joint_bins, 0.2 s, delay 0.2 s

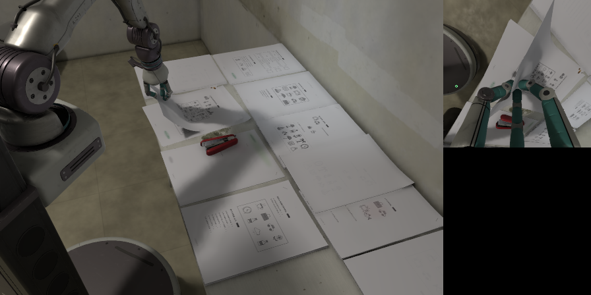R joints -3 62 98 8 41, 489 23 92, 20 1 -98, 77 -61 16, 6, tips 0 -9 123, 8 5 123, -9 5 123. Torso joints 564. Camera -283 -558 776, 65 32 -69, 44 -90 0

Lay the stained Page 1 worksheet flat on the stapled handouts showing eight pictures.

128 128 123 136 128 0 128 131 128 125 127 128 131 127 128 128
